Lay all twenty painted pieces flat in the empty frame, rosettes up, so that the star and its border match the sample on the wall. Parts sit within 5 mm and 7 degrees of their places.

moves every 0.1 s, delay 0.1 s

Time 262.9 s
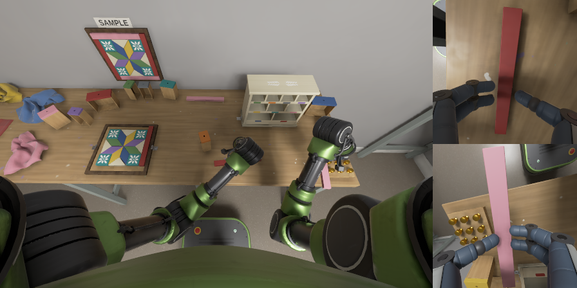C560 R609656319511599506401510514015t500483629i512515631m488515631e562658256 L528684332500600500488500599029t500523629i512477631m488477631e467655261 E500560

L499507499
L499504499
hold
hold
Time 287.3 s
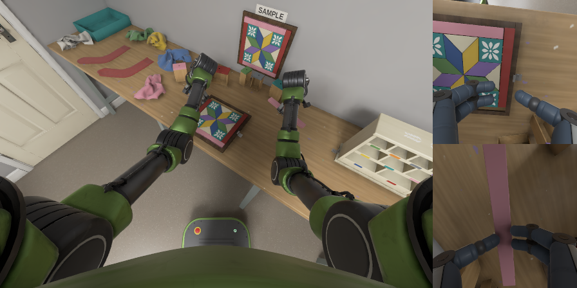C560 R590664389501600500419501441015t500484628i512516630m488516631e565640299 L477662407499600500419500559029t500523629i512477631m488477631e468623315 E500560

hold
hold
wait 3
R500499500t500505498i500495498m500494497
hold
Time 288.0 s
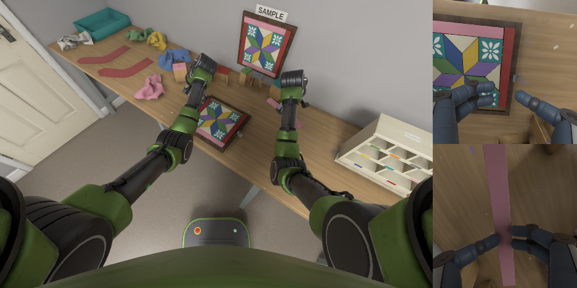C560 R589664389501600499419500441015t500484628i512516630m488516631e564641299 L477662407499600500419500559029t500523629i512477631m488477631e468623315 E500560

hold
R499499499
hold
hold
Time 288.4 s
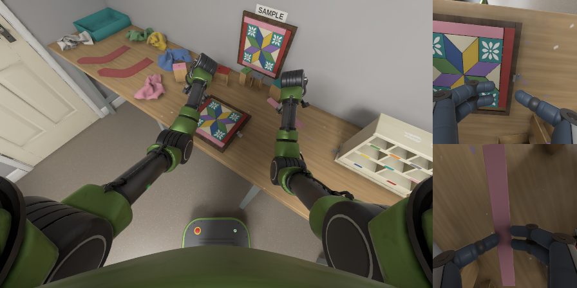C560 R589664389501600499419500441015t500483629i512516630m488516630e564640299 L477662407499600500419500559029t500523629i512477631m488477631e468623315 E500560

B501502504
B505506517
L498499499 B511512535
B517517551
B520522561
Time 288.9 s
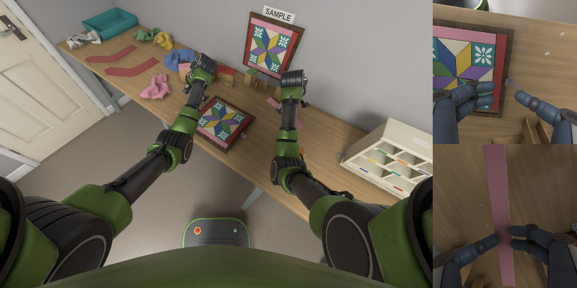C560 R588665389500600500419500441015t500483629i512516630m488516630e560641302 L477661407499600500419499559029t500523629i512477631m488477631e464623316 E500560

L496501501500500499500 B521523566
L499499498 B520523564
B517519556
B512514541
